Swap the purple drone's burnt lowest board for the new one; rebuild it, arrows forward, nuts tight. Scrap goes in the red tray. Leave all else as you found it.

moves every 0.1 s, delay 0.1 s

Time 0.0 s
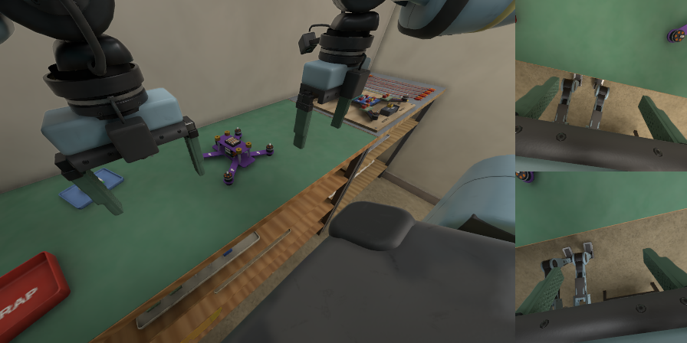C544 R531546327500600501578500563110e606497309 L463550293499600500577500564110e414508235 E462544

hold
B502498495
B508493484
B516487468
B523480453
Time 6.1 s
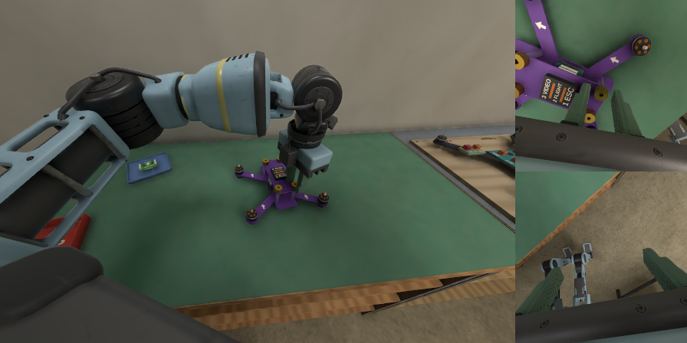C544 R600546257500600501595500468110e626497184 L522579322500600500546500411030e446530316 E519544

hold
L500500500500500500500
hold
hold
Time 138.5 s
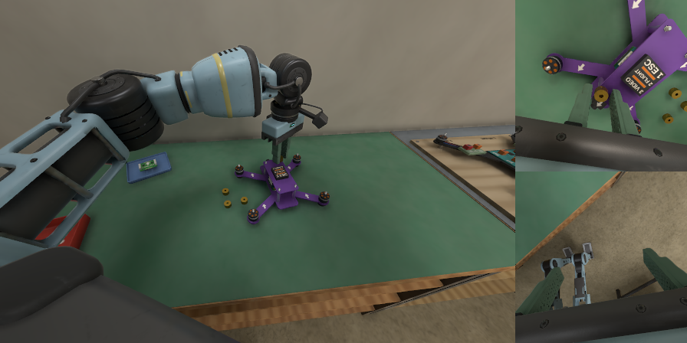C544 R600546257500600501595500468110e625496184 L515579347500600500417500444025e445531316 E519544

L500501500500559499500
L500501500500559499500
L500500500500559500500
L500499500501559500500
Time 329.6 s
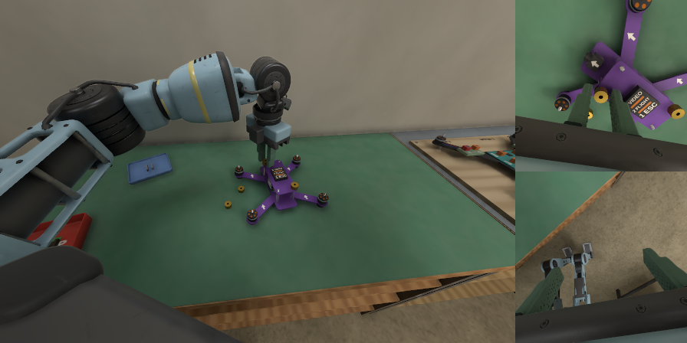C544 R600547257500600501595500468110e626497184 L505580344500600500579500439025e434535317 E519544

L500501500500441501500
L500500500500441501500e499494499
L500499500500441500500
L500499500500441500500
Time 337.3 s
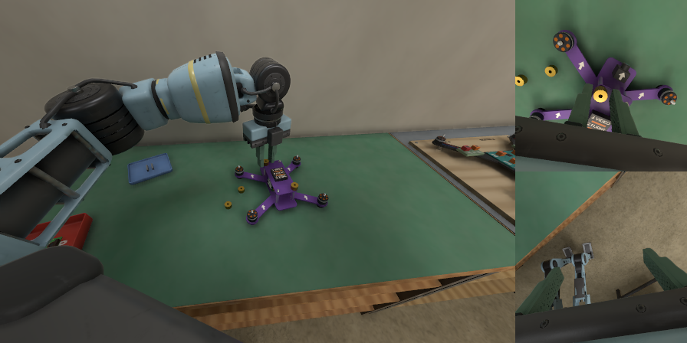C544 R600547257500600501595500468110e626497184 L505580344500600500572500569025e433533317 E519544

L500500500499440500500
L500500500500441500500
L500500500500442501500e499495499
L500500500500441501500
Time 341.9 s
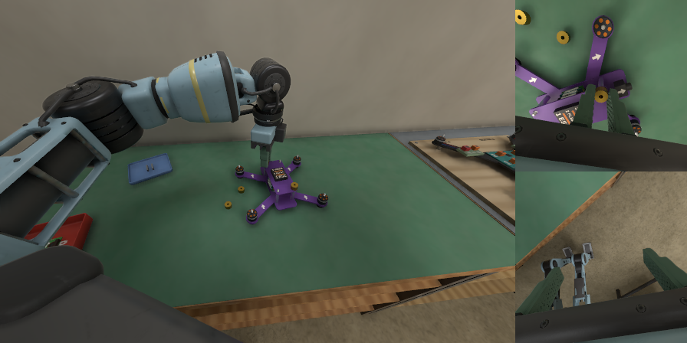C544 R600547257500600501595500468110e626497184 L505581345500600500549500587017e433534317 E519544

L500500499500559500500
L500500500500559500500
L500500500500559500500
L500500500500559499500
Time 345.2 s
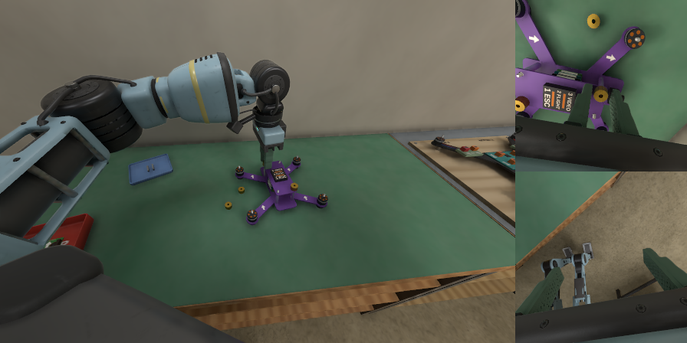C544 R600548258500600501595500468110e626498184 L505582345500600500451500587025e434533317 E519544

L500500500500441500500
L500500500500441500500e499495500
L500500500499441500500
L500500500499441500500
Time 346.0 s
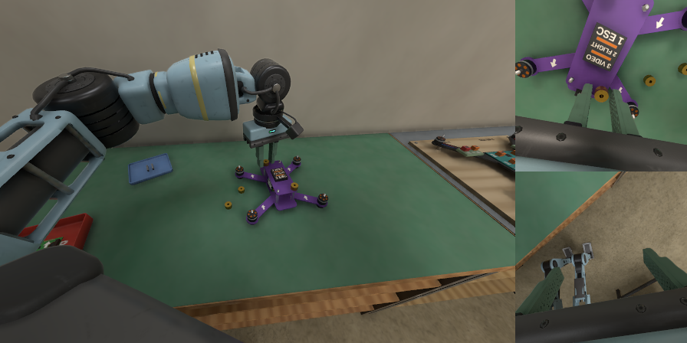C544 R600548257500600501595500468110e626498184 L505581345500600500423500436025e433529316 E519544

L500500500500441501500
L500500500499445501500
L500500500499466500500
L500500500500488500500
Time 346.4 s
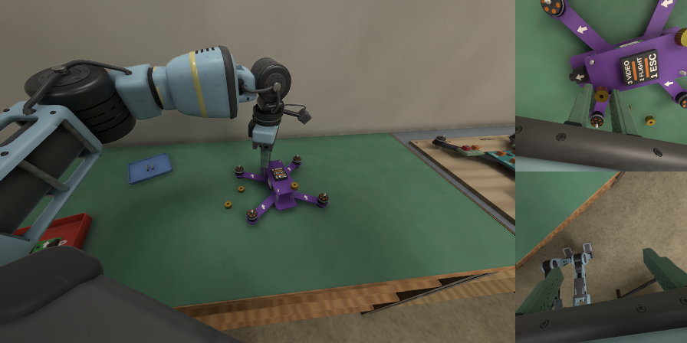C544 R600547257500600501595500468110e626497184 L505581345500600500494500400025e434527316 E519544

L500500499500498500500
hold
L500500500
L500500501500500500489
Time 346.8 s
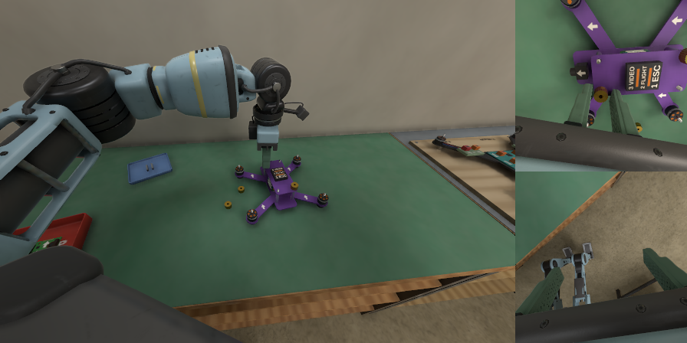C544 R600547257500600501595500468110e626497184 L505580344500600500499500400025e434527316 E519544

hold
hold
L500500500500500500495
L500500500500504500500
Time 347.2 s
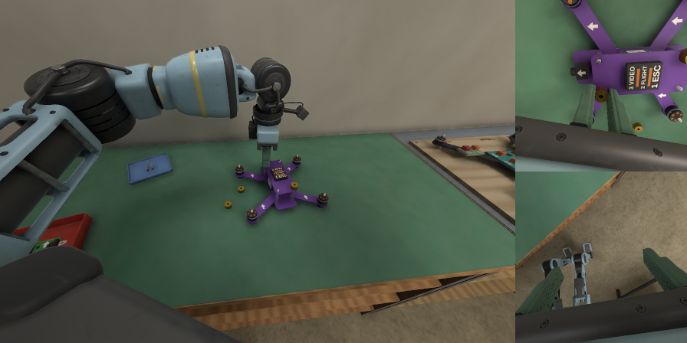C544 R600547257500600501595500468110e626497184 L505580345500600500499500400017e434527316 E519544

L500500500500525500500
L500500500500547500500
L500500500501557499500e498500500
L500500500500558499500
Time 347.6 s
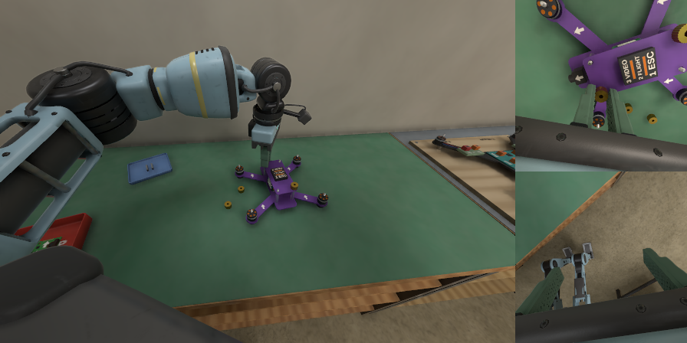C544 R600547257500600501595500468110e626497184 L505581345500600500454500411017e434528316 E519544

L500500500500559499500
L500500500500559499500
L500500500501559499500
L500500500501559499500
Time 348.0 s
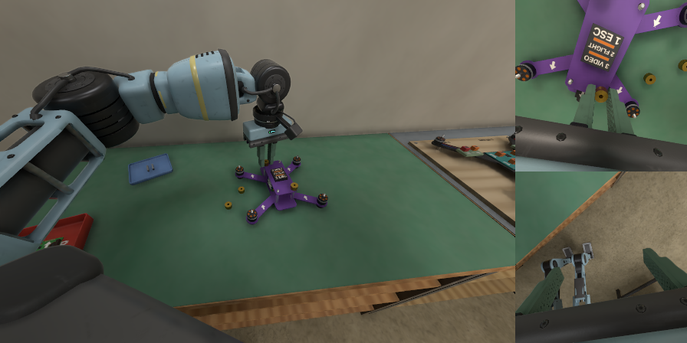C544 R600548257500600501595500468110e626498184 L505581345500600500402500478017e434531317 E519544

L500500500500559499500
L500500500500559499500
L500500500500559499500
L500500500500559499500e499499500
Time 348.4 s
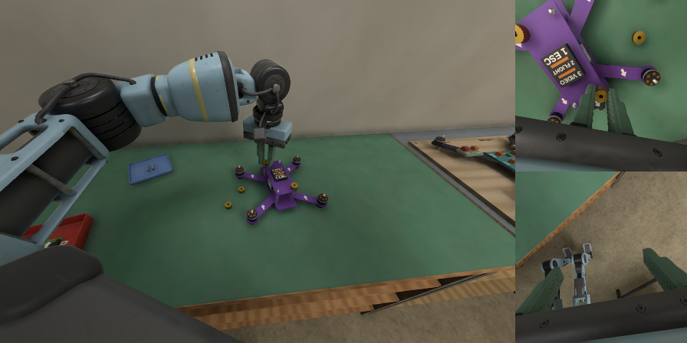C544 R600548257500600501595500468110e626498184 L505581345500600500421500561017e433533317 E519544

L501500500500559499500
L501500500500559500500
L500500500500559500500
L500500500500559499500
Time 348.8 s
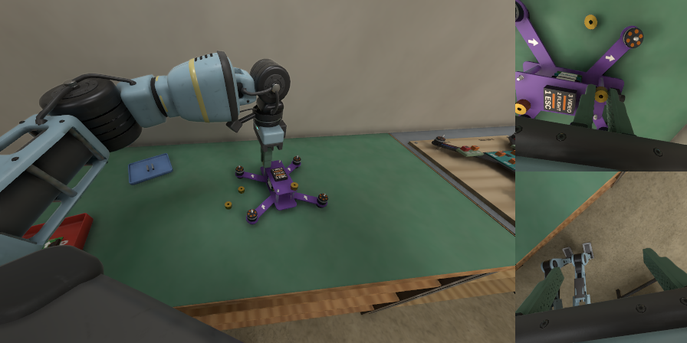C544 R600548257500600501595500468110e626497184 L505581345500600500496500600017e434533317 E519544

L500500500500559499500
L500500499500559499500
L500500499500559499500
L500500499500559499500
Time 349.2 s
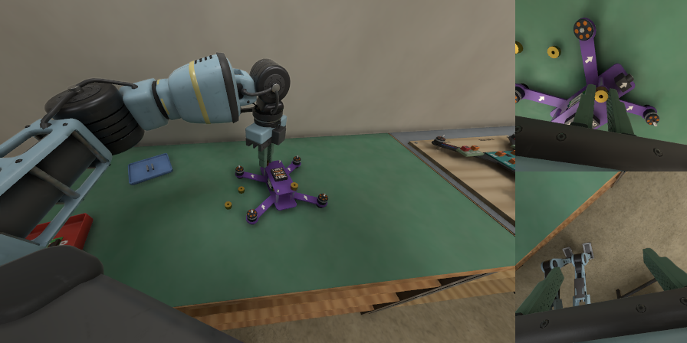C544 R600548257500600501595500468110e626497184 L505581345500600500575500566017e434535317 E519544

L500500500500559500500e501500500
L500500500500559500500
L500500500500559499500
L500500500500559499500
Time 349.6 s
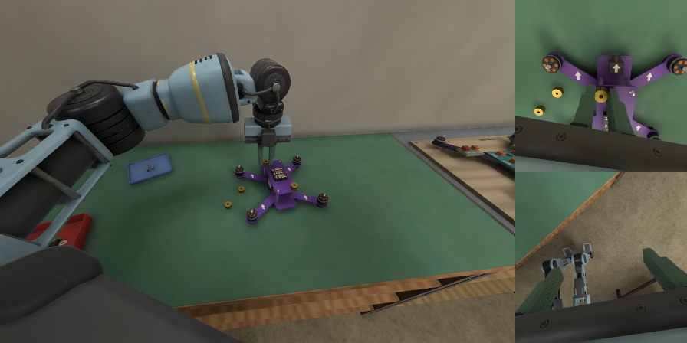C544 R600547257500600501595500468110e626497184 L505581345500600500599500485017e434535317 E519544

L500500500500559499500
L500500500500555499500e500498500
L500500500500535499500
hold
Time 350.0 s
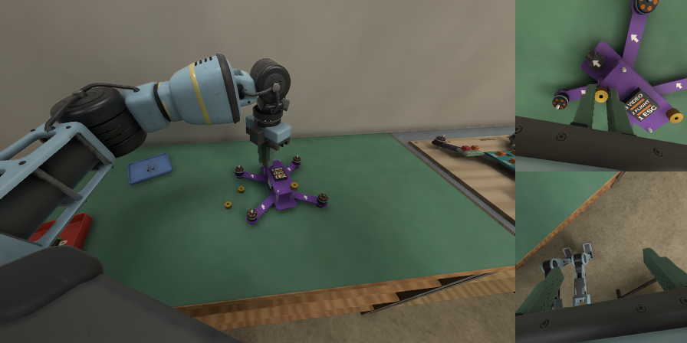C544 R600547257500600501595500468110e626497184 L505581345500600500557500418017e434535317 E519544

L500500500500502500500
hold
L500500500500500500510
L500500500500500500508
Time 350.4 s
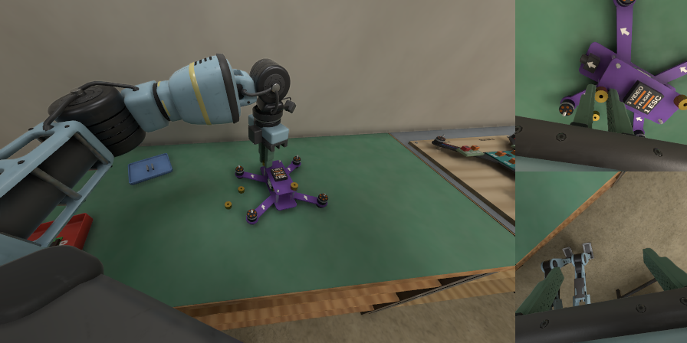C544 R600548257500600501595500468110e626497184 L505581345500600500553500415020e434535317 E519544

hold
hold
L500500500500496500500
L500500500500476500500
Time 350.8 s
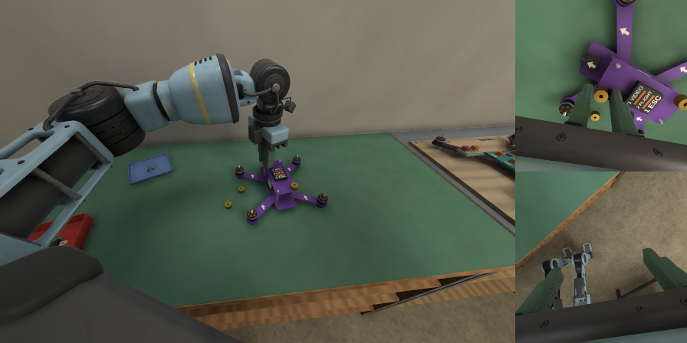C544 R600548257500600501595500468110e626497184 L505581345500600500555500416025e434535317 E519544

L500500500500454501500
L500500500500444501500
L500500500500442500500
L500500500500442500500
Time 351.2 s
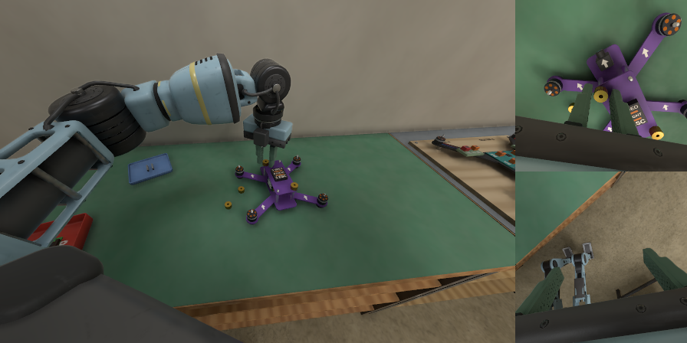C544 R600548257500600501595500468110e626497184 L505581345500600500597500477025e434535317 E519544

L500500500500442500500
L500500500500442500500e500497500
L500500500499442500500
L500499500499442500500
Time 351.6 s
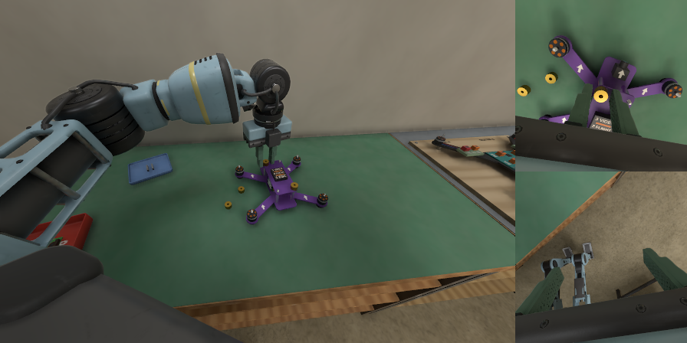C544 R600547257500600501595500468110e626497184 L505581345500600500581500559025e434534317 E519544

L500500500500442501500
L500500500500442501500e499494499
L500500499500442500500
L500500500500442500500
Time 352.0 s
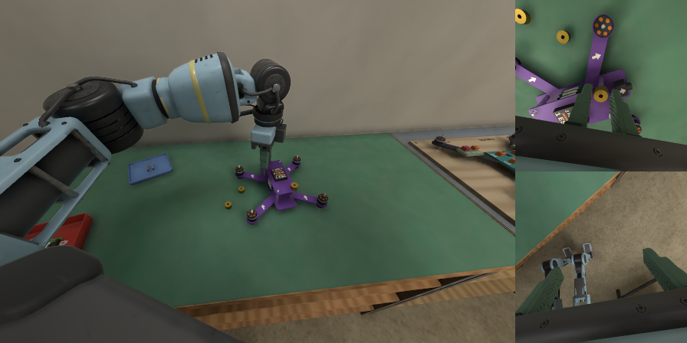C544 R600548257500600501595500468110e626497184 L505581345500600500508500600025e433533317 E519544

L500500500500443500500
L500500500500443500500
L500500500499442501500
L500500500499442501500
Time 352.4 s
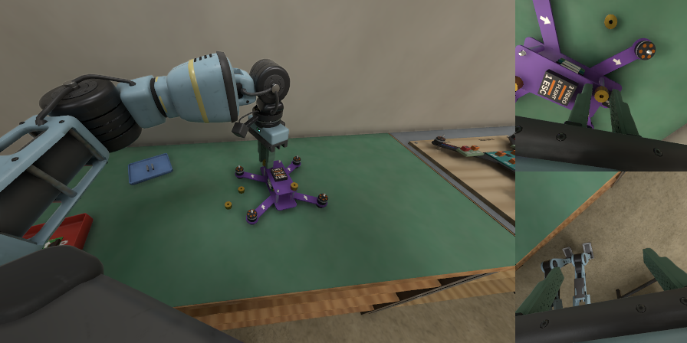C544 R600548257500600501595500468110e626497184 L505581345500600500430500571025e433533317 E519544

L500500500500442500500e500494500
L500500500500442500500
L500500500500442501500
L500500500500442501500
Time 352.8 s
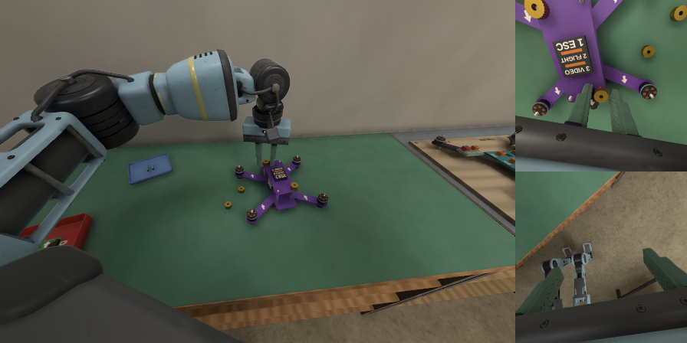C544 R600547257500600501595500468110e626497184 L505581345500600500400500492025e434531317 E519544

L500500500500443500500
L500500500500443500500
L500500500499446500500e500495499
L500500500499466500500
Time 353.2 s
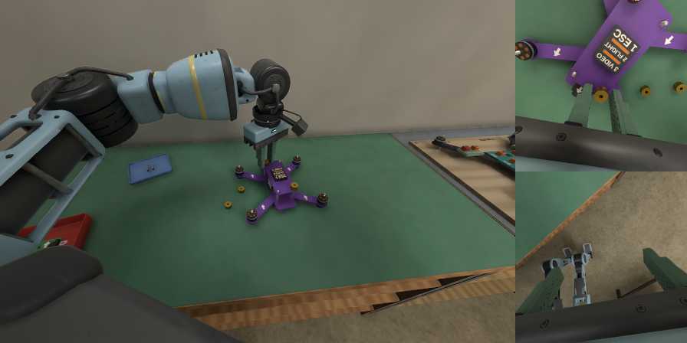C544 R600547257500600501595500468110e626497184 L505581344500600500439500421025e433529316 E519544

L500500500500487500500
hold
hold
L500500500500501500484
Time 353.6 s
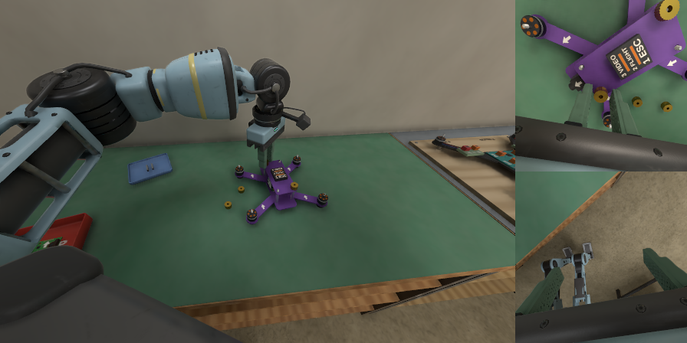C544 R600547257500600501595500468110e626497184 L505581344500600500449500414025e433529316 E519544

hold
hold
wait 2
L500501500
L500503500500504500500
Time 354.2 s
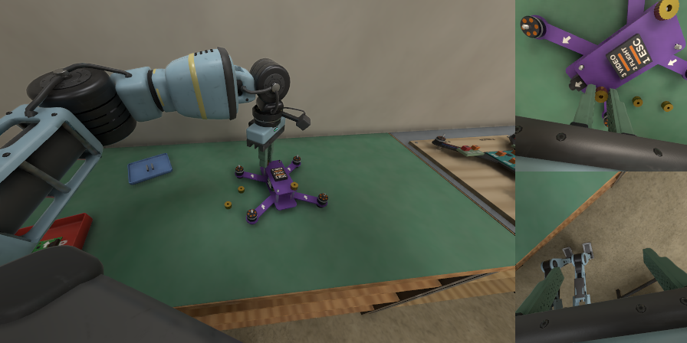C544 R600547257500600501595500468110e626497184 L505581344500600500448500415017e433529316 E519544

L500503500500524500500
L500503500500545500500
L500503500500556500500
L500503500500558500500
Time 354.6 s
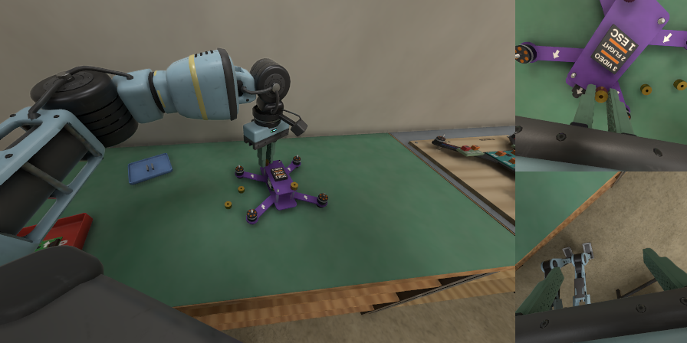C544 R600547257500600501595500468110e626497184 L505581345500600500411500455017e434530317 E519544

L500503500500558499500e499502501
L500503500500558499500
L500503500501559499500
L501503500500559499500
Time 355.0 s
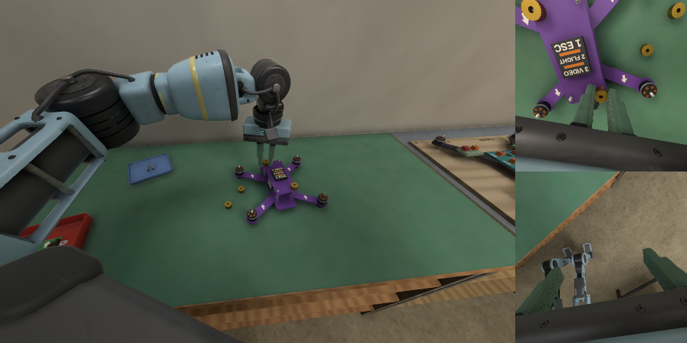C544 R600547257500600501595500468110e626497184 L505581345500600500407500538017e434531317 E519544

L501503500500559499500
L501503500500559499500
L501503500500559499500
L501503500500558499500e498503500
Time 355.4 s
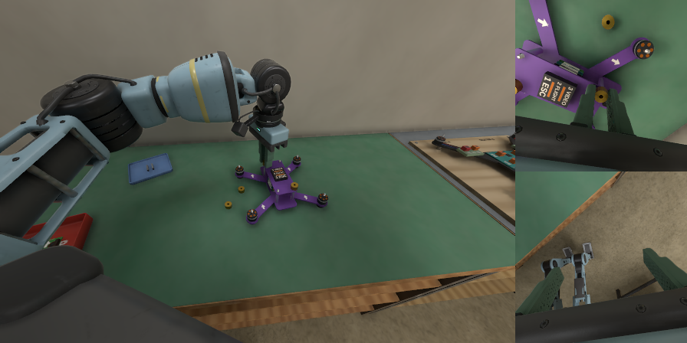C544 R600547257500600501595500468110e626497184 L505581345499600500469499595017e434533317 E519544

L501503500499558499500
L501503500499559499500
L501503500499559499500
L501503500499559499500
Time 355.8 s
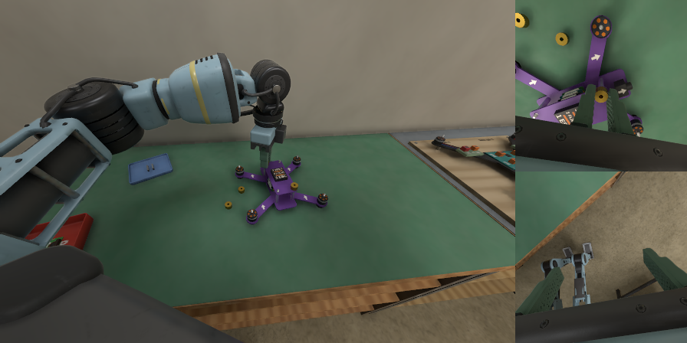C544 R600548257500600501595500468110e626497184 L505581345499600500551500586017e434534317 E519544

L501503500500559499500e498502500
L501503500500555499500
L501503500500535500500
L500503500500513500500
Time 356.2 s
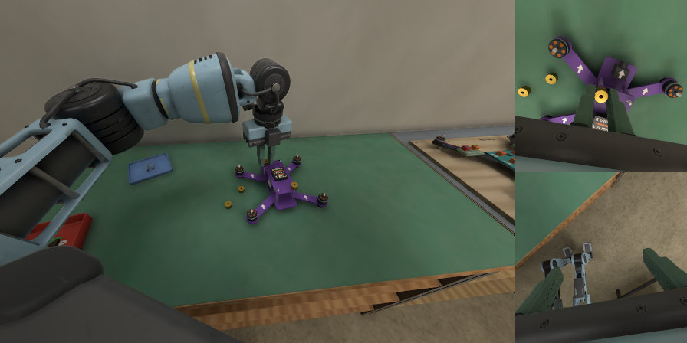C544 R600547257500600501595500468110e626497184 L505581345500600500595500531017e434534317 E519544

hold
hold
L500503500500515500500
L500503500500528500500
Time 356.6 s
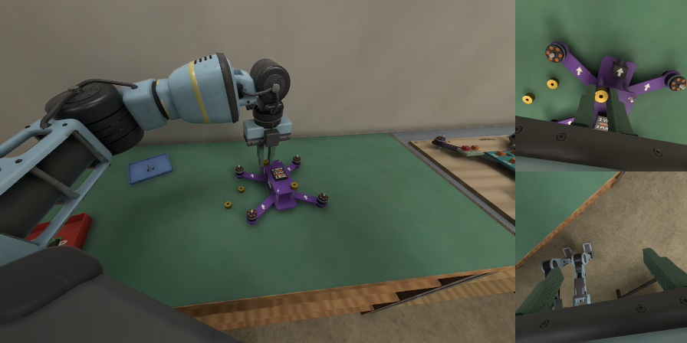C544 R600547257500600501595500468110e626497184 L505581345500600500598500521016e434535317 E519544

L500502500500521500500
hold
hold
L500502500499510500500
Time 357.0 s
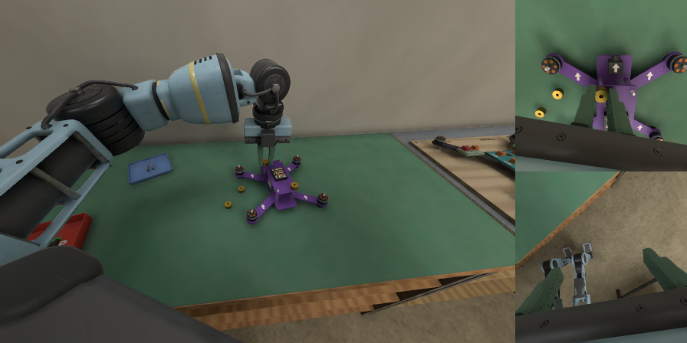C544 R600547257500600501595500468110e626497184 L505581345500600500600500504016e434535317 E519544

L500502500499516500500
L500502500500512500500
hold
hold
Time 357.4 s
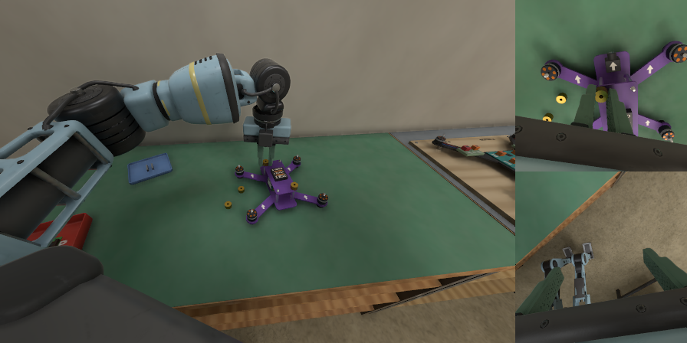C544 R600547257500600501595500468110e626497184 L505581345500600500599500490016e434535317 E519544

L500501500500502500512
L500500500
L500499500
hold
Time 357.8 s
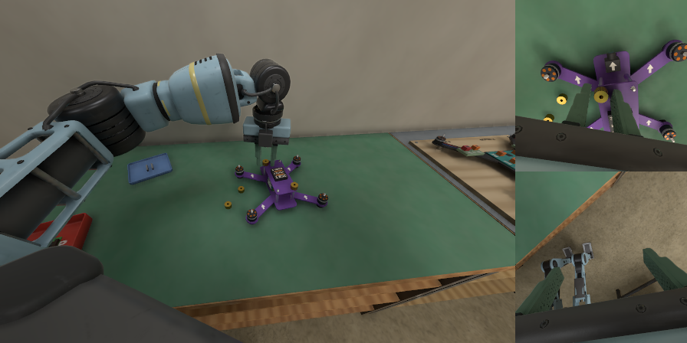C544 R600547257500600501595500468110e626497184 L505581344500600500599500488028e434535317 E519544

hold
hold
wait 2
L499490498500494500500
L496482496500485500500
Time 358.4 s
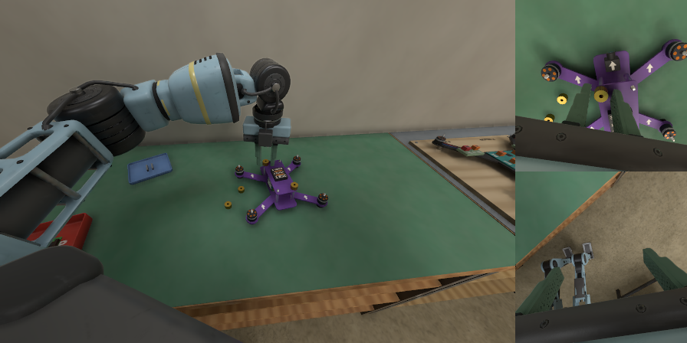C544 R600547257500600501595500468110e626497184 L505579344500600500600500492028e434534317 E519544

L489483489500471500500
L483491483500459500500e479491498
L480496480500454500500e475493498
L480499479499453500500e476496496
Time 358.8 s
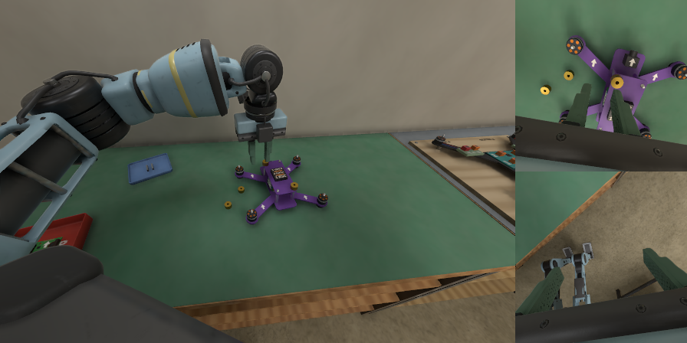C544 R600548257500600501595500468110e626497184 L499575338500600501590499544028e426531316 E519544

L480500479499452501500e477498496
L480499480500452501500e478495495
L480499479500452500500
L480500479499452500500
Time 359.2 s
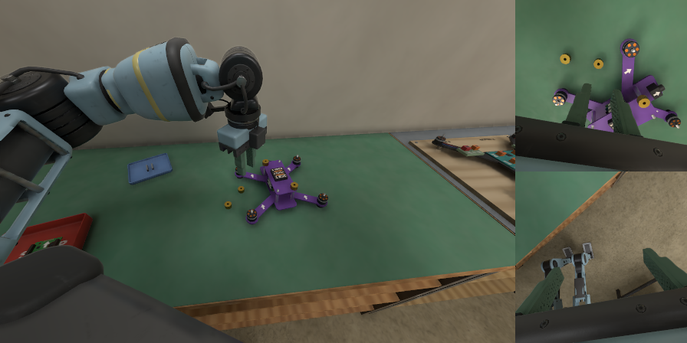C544 R600547257500600501595500468110e626497184 L490575329500600501539499592028e415529314 E519544

L479502479499452500500
L480503480500452500500
L483508482500455501500e482497493
L486515486499460501500
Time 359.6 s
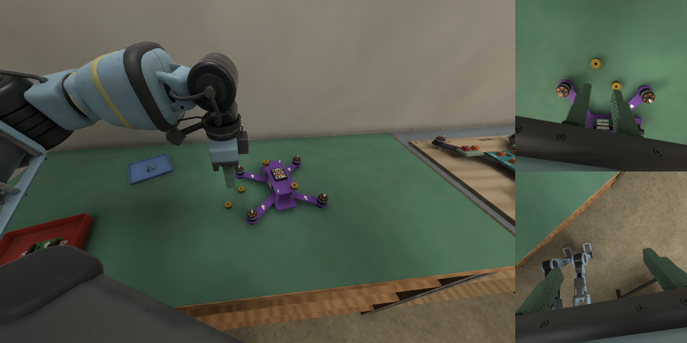C544 R600547257500600501595500468110e626497184 L482576320500600501471499596028e406529310 E519544

L492524492499476500500
L497531497
L500529500500499500500
L501521500
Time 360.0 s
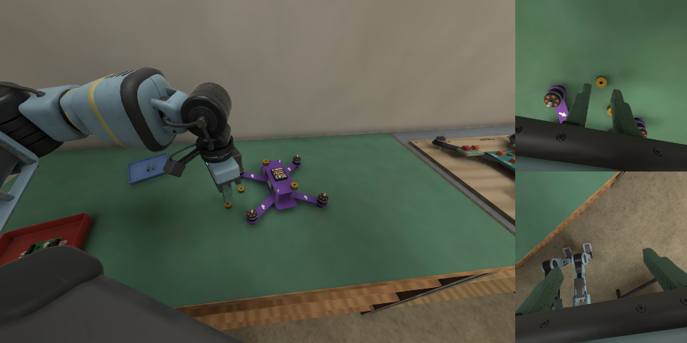C544 R600547257500600501595500468110e626497184 L480588318500600500451500587028e403534310 E519544

L501511500
L500504500
hold
hold
L500506500
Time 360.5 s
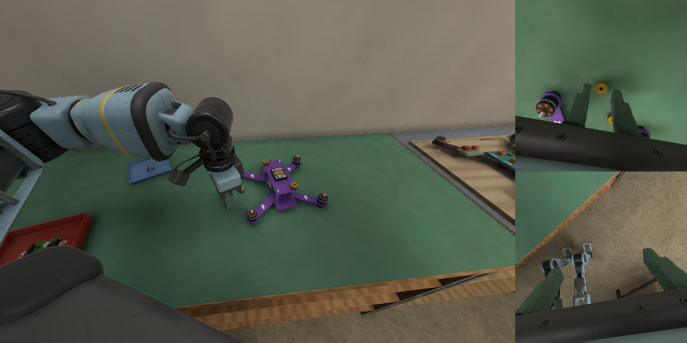C544 R600547257500600501595500468110e626497184 L480591318500600500451500587028e403535310 E519544

L500512500
L500512500
L500509500
L500505499
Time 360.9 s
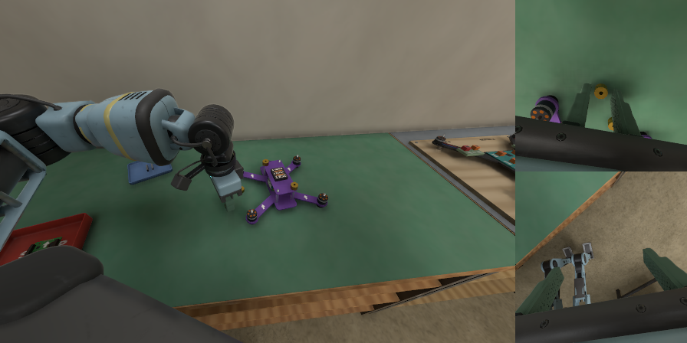C544 R600547257500600501595500468110e626497184 L480595318500600500451500587028e403537310 E519544

hold
hold
hold
L500500501500500500486
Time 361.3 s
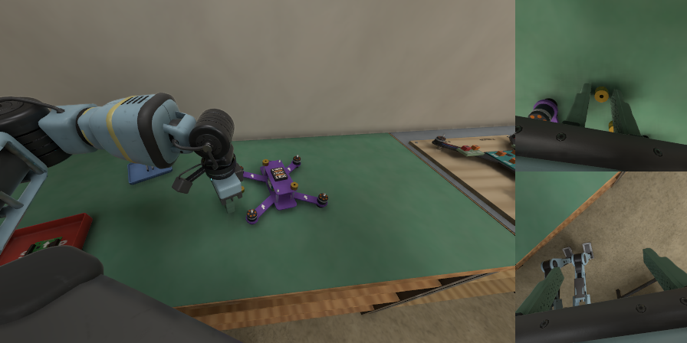C544 R600547257500600501595500468110e626497184 L480596317500600500451500587028e403538310 E519544

hold
L500500500
hold
hold
L500500500500500500496
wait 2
L500487500e499489499
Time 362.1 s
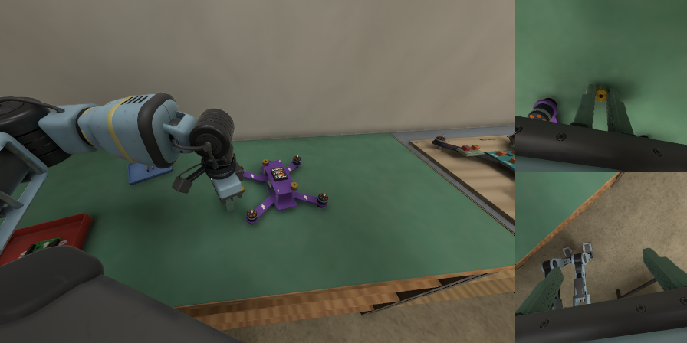C544 R600547257500600501595500468110e626497184 L480596317500600500451500587016e403538310 E519544

L500472500e500483499
L500461500
L501457500500497500500
L505462500500484500500
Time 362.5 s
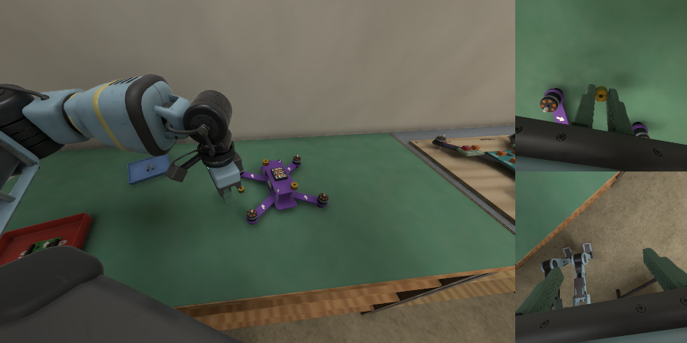C544 R600547257500600501595500468110e626497184 L480583317500600500451500587016e404530310 E519544

L510472500499469501500
L519483501499458501500e520483504
L526492501500451500500
L529497501500448500500
